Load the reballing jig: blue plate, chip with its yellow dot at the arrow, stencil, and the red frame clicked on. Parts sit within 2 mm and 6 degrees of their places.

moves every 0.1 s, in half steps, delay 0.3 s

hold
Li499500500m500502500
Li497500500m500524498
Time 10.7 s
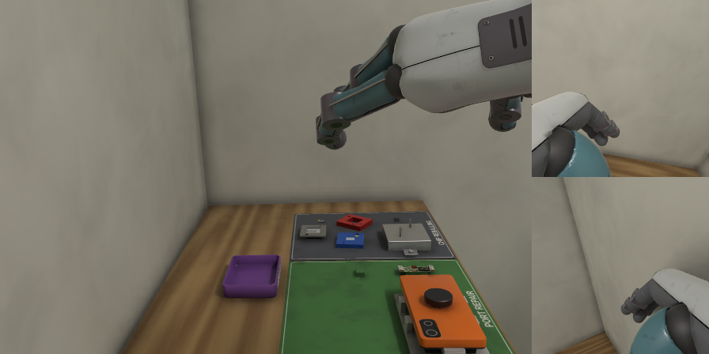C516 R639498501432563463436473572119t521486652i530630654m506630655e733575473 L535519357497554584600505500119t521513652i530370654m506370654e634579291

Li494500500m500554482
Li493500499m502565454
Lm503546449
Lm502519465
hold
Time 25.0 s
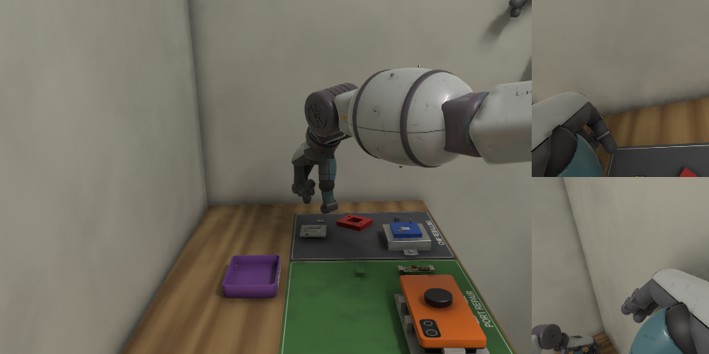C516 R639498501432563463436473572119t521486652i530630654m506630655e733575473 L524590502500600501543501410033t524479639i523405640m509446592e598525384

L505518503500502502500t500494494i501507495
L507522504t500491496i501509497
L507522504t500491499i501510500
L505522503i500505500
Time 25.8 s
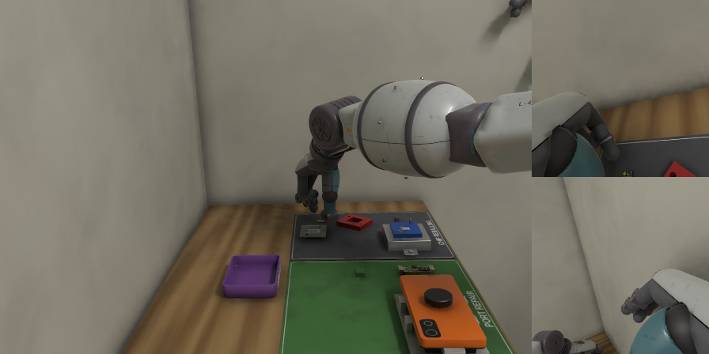C516 R639498501432563463436473572119t521486652i530630654m506630655e733575473 L526596502499600502542502409015t524467634i525417636m509446592e600528385

L500512500t500497499i501505498m500500498
L500508500t500500501i500501500m500500501
Lt500498500i500498501m500500501
Lt500499501
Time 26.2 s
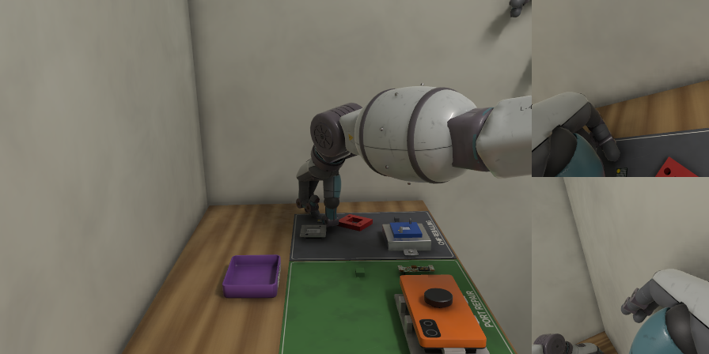C516 R639498501432563463436473572119t521486652i530630654m506630655e733575473 L526599502498600502542502409014t524467633i526419635m509446592e601529386

hold
Lt500499500i500501500
Lt500496500i500504500
Lt500495500
Li500504500
Li501504500
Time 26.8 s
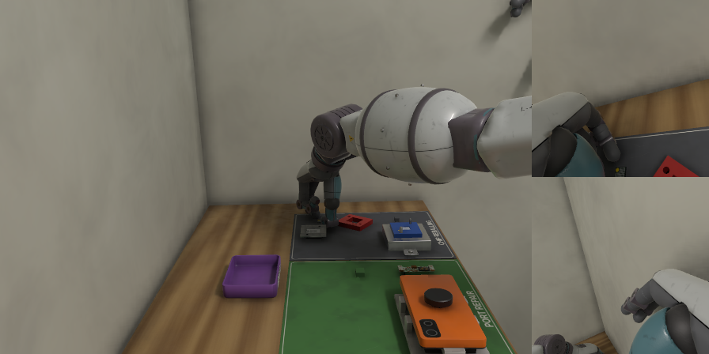C516 R639498501432563463436473572119t521486652i530630654m506630655e733575473 L526599502498600502542502409012t524465633i526419635m509446593e601529386

Li501504501
Lt500497500i500504501
Lt500497500i500505500
Lt500496500i500505500
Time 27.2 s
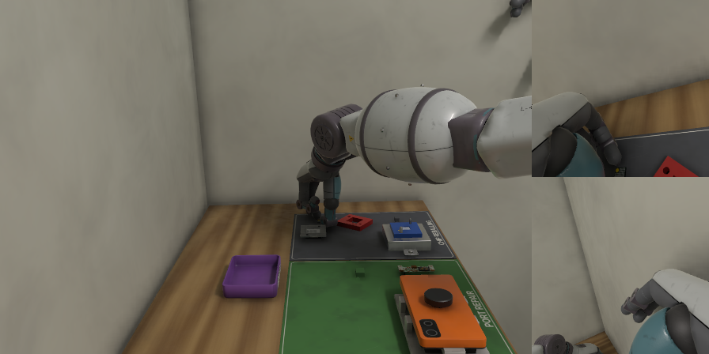C516 R639498501432563463436473572119t521486652i530630654m506630655e733575473 L526599503498600502542502409005t524461633i527425635m509446593e601529387

Lt500496500i501505500
Lt500499499i500501499
Lt501497498i501503498m500500497
Lm500501496
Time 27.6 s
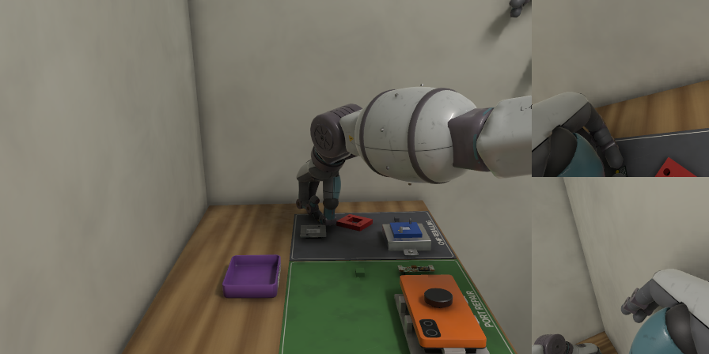C516 R639498501432563463436473572119t521486652i530630654m506630655e733575473 L526599503498600502542503409001t524458634i527428636m509446593e601528387

L500504498i501504498m500501496
L500502498t500496498m500500496
L500494498i500504499m500500496e492496492
L500482498m500500496
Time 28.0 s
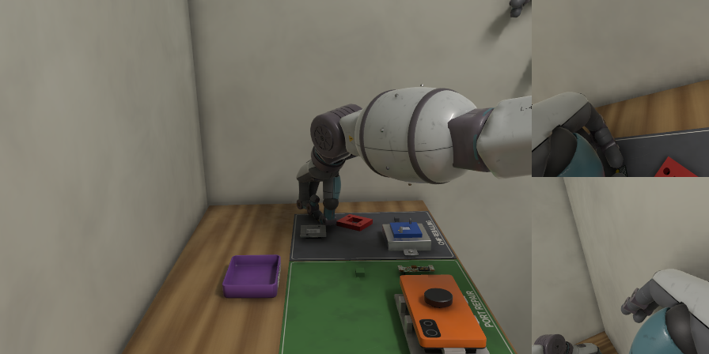C516 R639498501432563463436473572119t521486652i530630654m506630655e733575473 L526599503498600502542503409000t524458633i527428635m509446590e601529387

L500472500
L502468500m500500497
L507464496500496500500
L510462489500490500500m500499498
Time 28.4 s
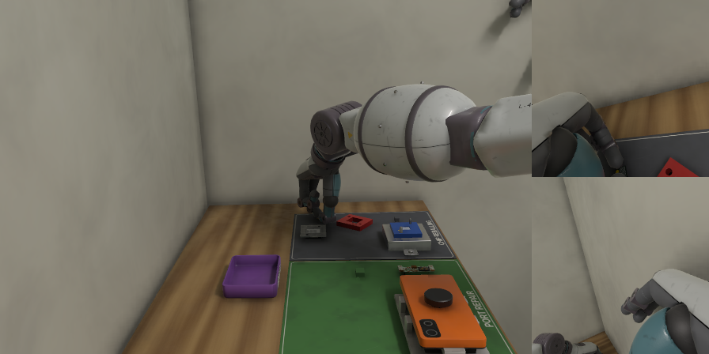C516 R639498501432563463436473572119t521486652i530630654m506630655e733575473 L526597502498600502542502409000t524458633i527428636m509446585e600528385

L522472480500480498500
L532486472500470498500
L541498465500466500500
L542500463500466500500e492530440
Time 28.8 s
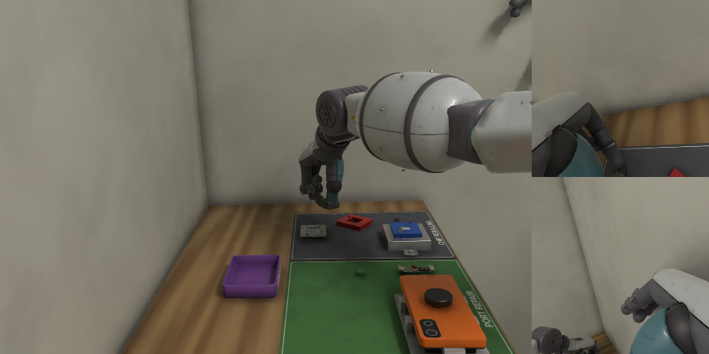C516 R639498501432563463436473572119t521486652i530630654m506630655e733575473 L527589501498600502546503411001t524458633i527428636m509446582e597528380

L543502465500464498500e495526452
L541500465500464498500e501526463
L541504465500464498500e505528470
L539500466500464500500
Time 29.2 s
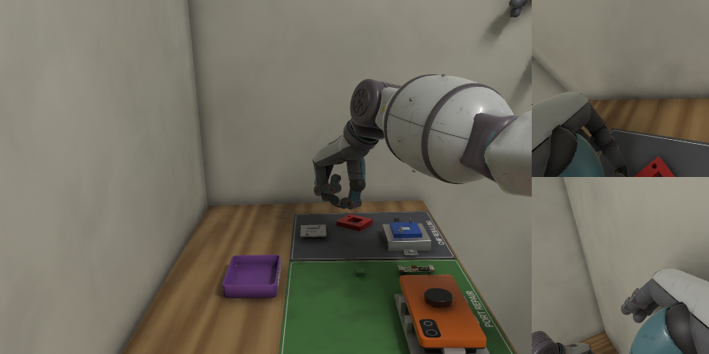C516 R639498501432563463436473572119t521486652i530630654m506630655e733575473 L535588494497600501564503424001t524458633i527428636m509445582e594536366

L543502465498464499500
L543504465498464499500
L541500465498464499500
L539502464498464499500
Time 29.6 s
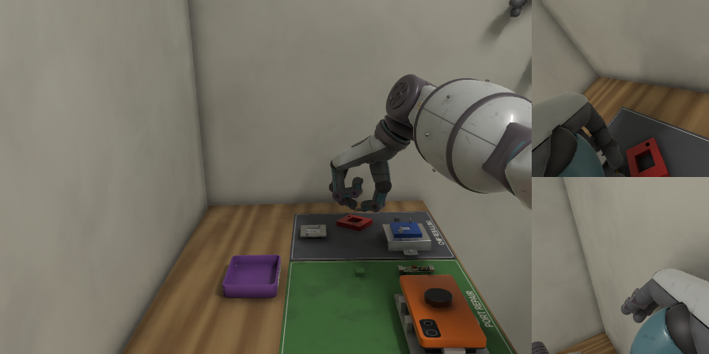C516 R639498501432563463436473572119t521486652i530630654m506630655e733575473 L545588486497600502584503446001t524458633i527428636m509445582e595541358

L539502466498464500500e510516498
L541504465498464500500
L540506468498466499500
L536510471497468497500
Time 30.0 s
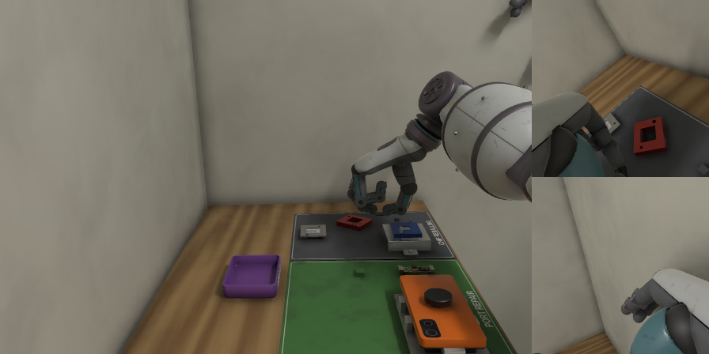C516 R639498501432563463436473572119t521486652i530630654m506630655e733575473 L553588478497600501596503471001t524458633i527428636m509445582e598547355

L524514480496474499500
L516518488496480499500
L507514496
hold
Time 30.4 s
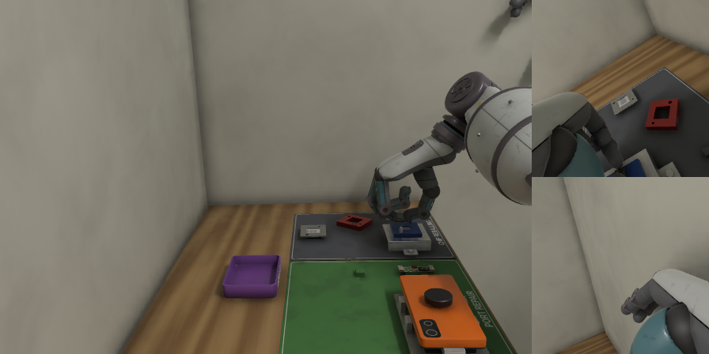C516 R639498501432563463436473572119t521486652i530630654m506630655e733575473 L561589471497600501600503495001t524458633i527428636m509445582e600552354

hold
hold
L500502500
L500504502
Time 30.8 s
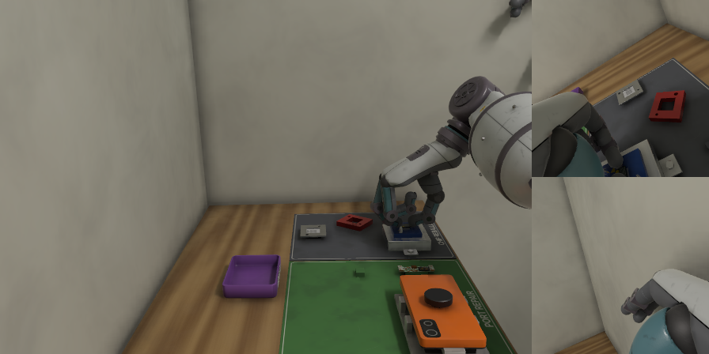C516 R639498501432563463436473572119t521486652i530630654m506630655e733575473 L562591470498600499600502501001t524458633i527428636m509445582e602553356

L500506502
L500506500
hold
hold
Lt500498500i500502499
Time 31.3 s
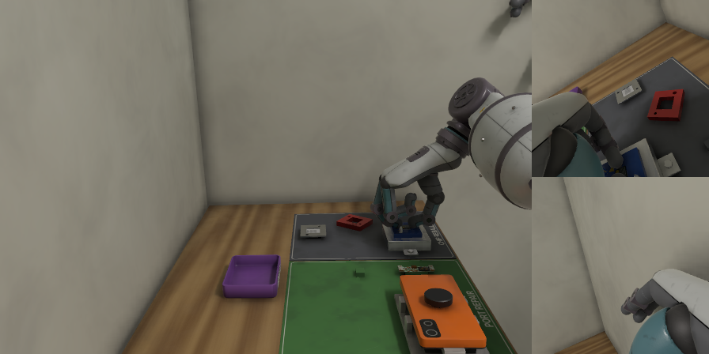C516 R639498501432563463436473572119t521486652i530630654m506630655e733575473 L563592470498600499600502501001t524458633i527428636m509445582e603553356

Lt500499500i500500501
Lt500501500i500499500
hold
Lt500502500i500498500
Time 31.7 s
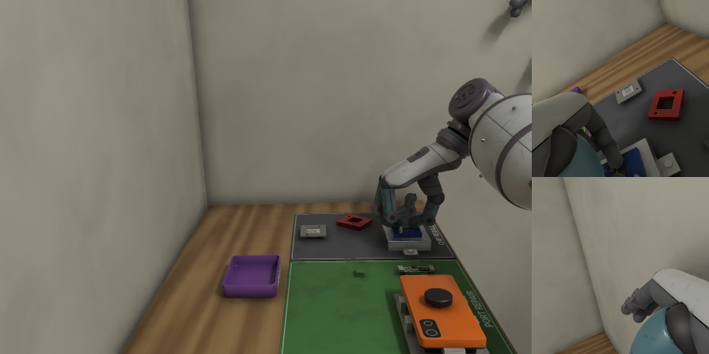C516 R639498501432563463436473572119t521486652i530630654m506630655e733575473 L563592470498600499600502501001t524458634i527429636m509445582e603554356

Lt500502500i499497501
L500500500t500506500i499493501m500500501
Lt500511501i498487500m500500505
Lt500511501i498484499m500500507
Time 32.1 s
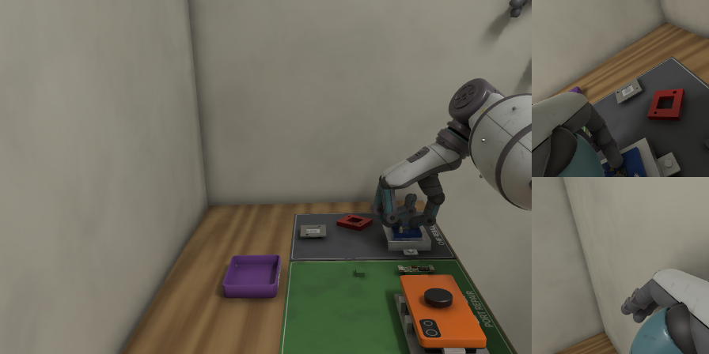C516 R639498501432563463436473572119t521486652i530630654m506630655e733575473 L563592470498600499600502501002t524459633i527428635m509445582e603554356

Lt501510501i498482498m500500507
Lt500512502i499489499m500500506
Lt498512504i499496502
Lt498510504
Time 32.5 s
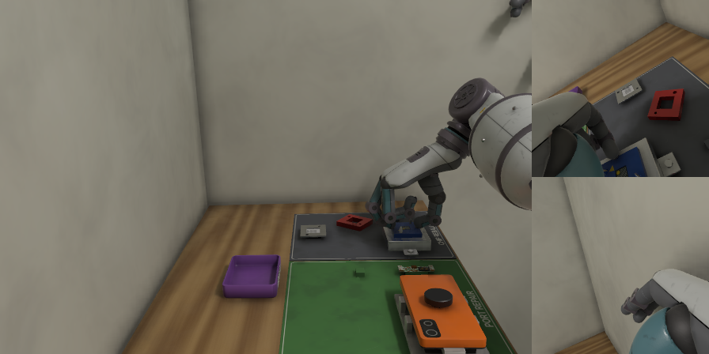C516 R639498501432563463436473572119t521486652i530630654m506630655e733575473 L563592470498600499600502501020t524470634i525413635m509446588e603554356

Lt500504502i500502502
Lt501497499
Lt501495497
L500494500
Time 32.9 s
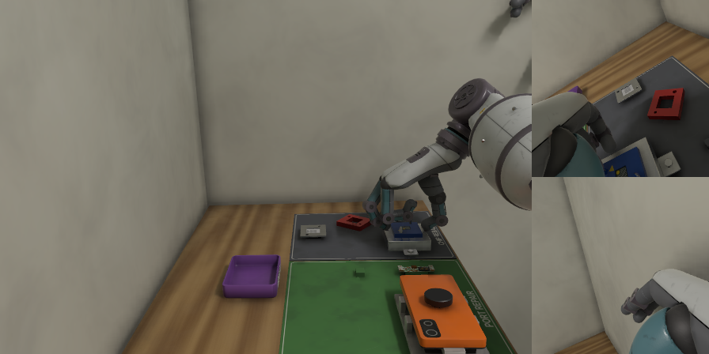C516 R639498501432563463436473572119t521486652i530630654m506630655e733575473 L563592470498600499600502501037t522482638i524406636m509446592e603554356

L500488500
L500480500m500500501
L501478498
L501476496
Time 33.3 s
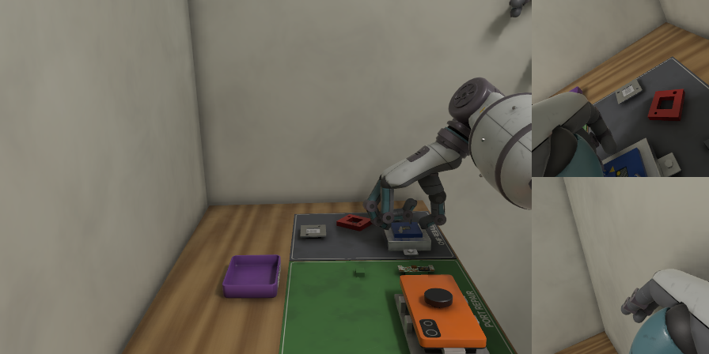C516 R639498501432563463436473572119t521486652i530630654m506630655e733575473 L563591470498600499600502501031t523478635i524407637m509446592e603554356

L502478491e491488496
L502480491
L502484491
L503492495
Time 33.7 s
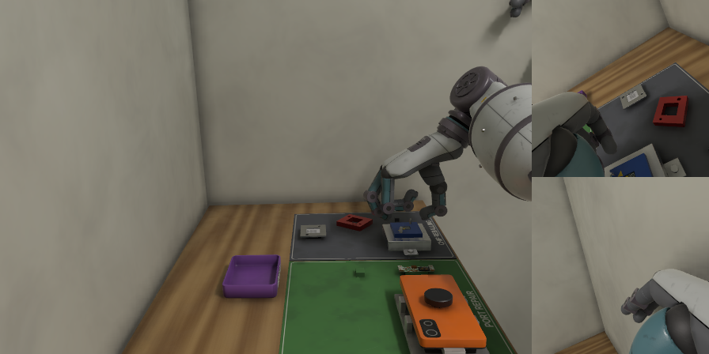C516 R639498501432563463436473572119t521486652i530630654m506630655e733575473 L563587470498600499600502501031t523478635i524407637m509446593e602552356

hold
L500498500
hold
hold
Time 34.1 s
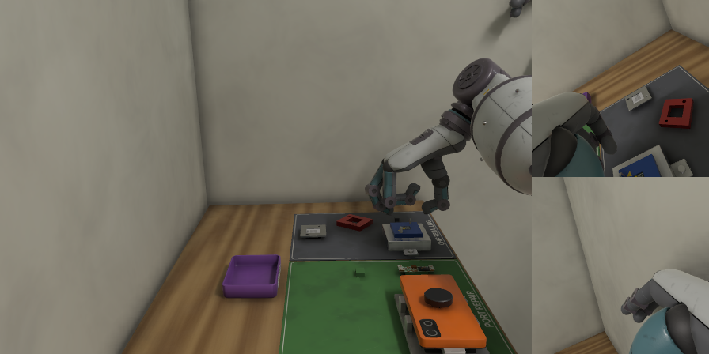C516 R639498501432563463436473572119t521486652i530630654m506630655e733575473 L563584468498600499600502501031t523478635i524407637m509446593e600551355

L481500507508500500500
L460500514516502500500
L438500517524504498500
L425502522533506498500
L417502524537504499500e492504469
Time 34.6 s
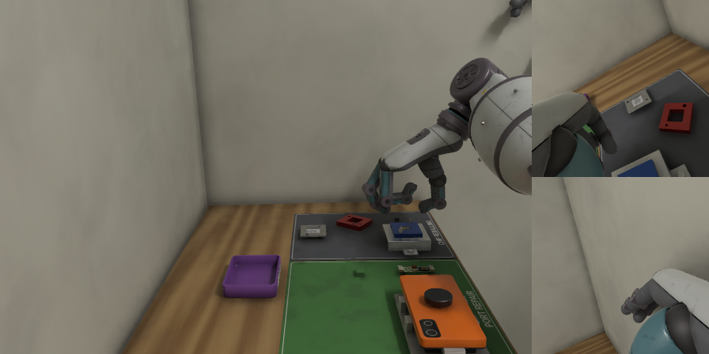C516 R639498501432563463436473572119t521486652i530630654m506630655e733575473 L561584469498600503600502501031t523478635i524407637m509446593e600551355

L418502526539504499500e493502471
L416500527539506501500
L416500527539506501500
L417506524539504499500
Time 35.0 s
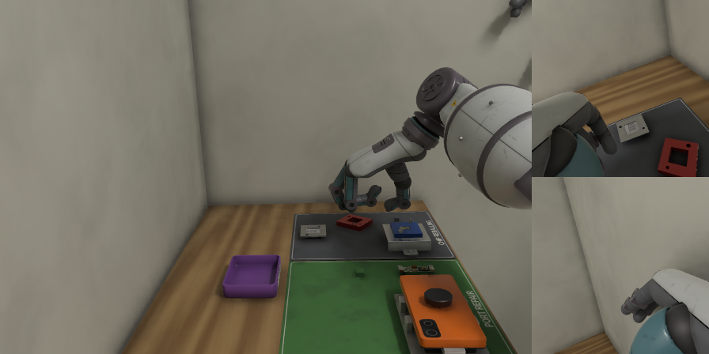C516 R639498501432563463436473572119t521486652i530630654m506630655e733575473 L545584475500597525600501498031t523478635i524407637m509446593e599551350

L423514523537504499500
L443526518529504501500
L464532511519502502500
L483522506511500502500
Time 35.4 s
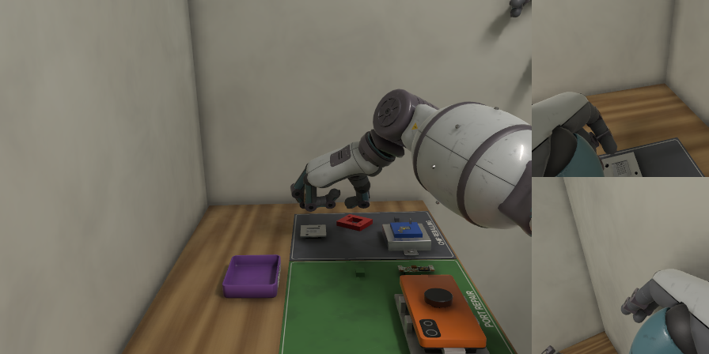C516 R639498501432563463436473572119t521486652i530630654m506630655e733575473 L528584482503587549600500494031t523478635i524407637m509446593e599552348

L494506501
hold
hold
L500520500e501502498
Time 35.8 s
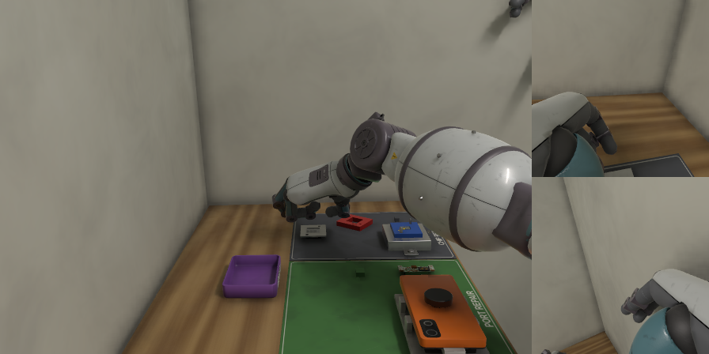C516 R639498501432563463436473572119t521486652i530630654m506630655e733575473 L521589485504581559600501493031t523478635i524407637m509446593e601554349

L500536500e504506499
L500540498e508510500
L500530500e509510502
L500518500e504504501
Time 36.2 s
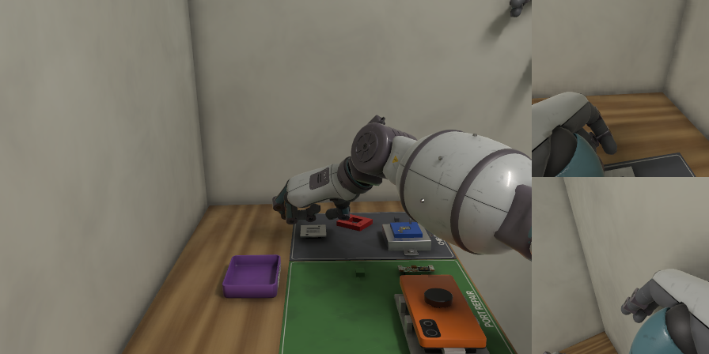C516 R639498501432563463436473572119t521486652i530630654m506630655e733575473 L521591485503581559600501493031t523478635i524407637m509446593e601554348

hold
hold
hold
L500502500t501498498i501501498
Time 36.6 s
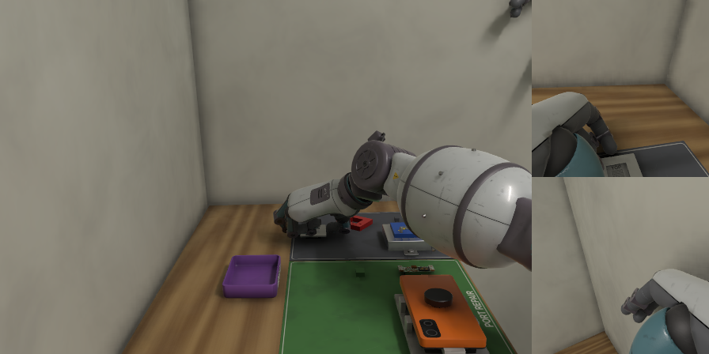C516 R639498501432563463436473572119t521486652i530630654m506630655e733575473 L521597485503581559600501493031t523478635i524407637m509446593e602556349

L500502500t501495498i501505498
L500502500
L500502500t500496500i500505500
L500502500t500500501i500502500
L500500500t500493499i501509497m500500497
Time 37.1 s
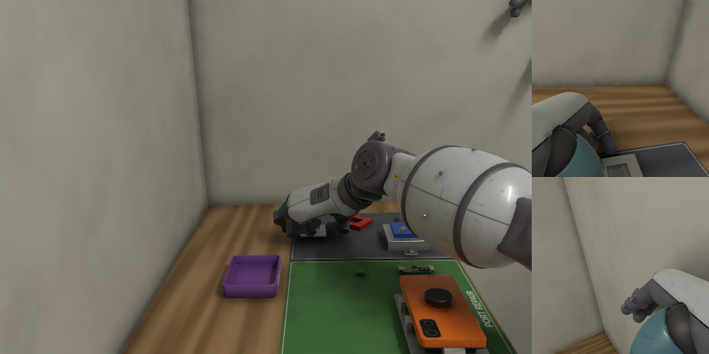C516 R639498501432563463436473572119t521486652i530630654m506630655e733575473 L521597485503581559600501493028t524475633i525409635m509446593e602556349

L500486500t501486496i502515494m500501496
L500470500t501483495i503516493m500501496
L504456499t501481493i503518493m500500496
L514454497m500500496
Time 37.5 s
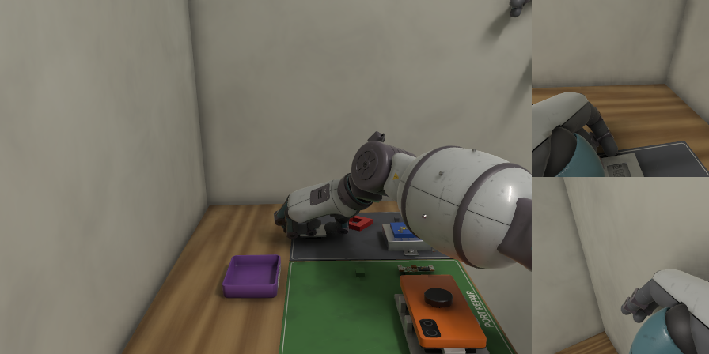C516 R639498501432563463436473572119t521486652i530630654m506630655e733575473 L521597484503581559600501493026t524474634i525411635m509446592e602556349

L536460487m500500496
L561472479m500500496e506518455
L582488474e513526445
L592496472m500500496e519530444
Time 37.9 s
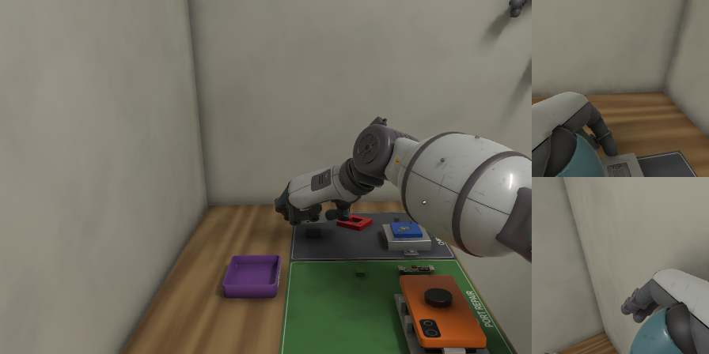C516 R639498501432563463436473572119t521486652i530630654m506630655e733575473 L522589484503581559600501493025t524474634i525411635m509446587e601555347

L596500471e524532445
L594502471500502500500e525530449
L590502472m500499498e524528453
L584502473e521524460
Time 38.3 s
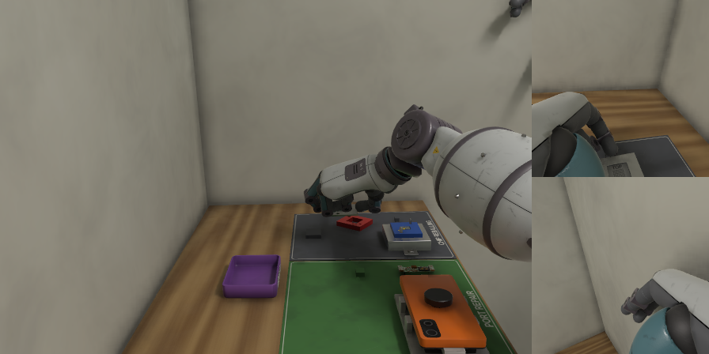C516 R639498501432563463436473572119t521486652i530630654m506630655e733575473 L538585479503580559600502493025t525474634i525411635m509446582e604560337

L565508480e519520469
L542510488e514512480
L521510495e508506490
L508506498500500500500e503502495
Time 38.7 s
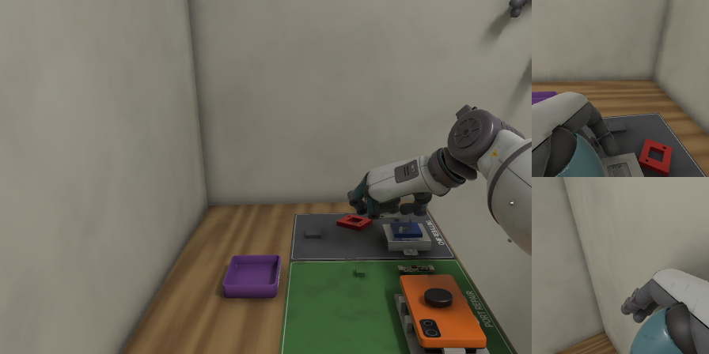C516 R639498501432563463436473572119t521486652i530630654m506630655e733575473 L557586472502580560600502493026t525474634i525411635m509445579e609566327

hold
hold
L500504500498504499500
L500510502498506499500
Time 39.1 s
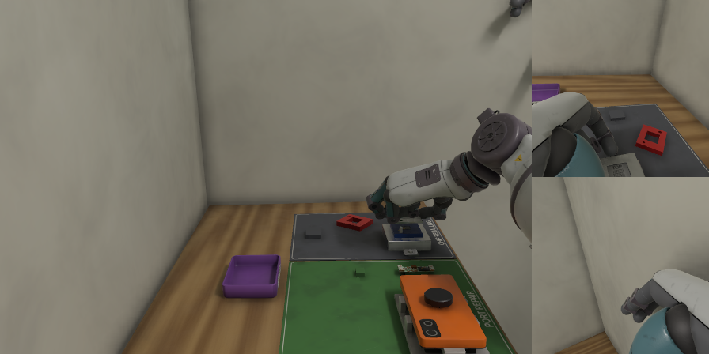C516 R639498501432563463436473572119t521486652i530630654m506630655e733575473 L563587471503580560600502493026t525474634i525411635m509445579e611568324

L499514502
L500518500
L500518500
L500516500
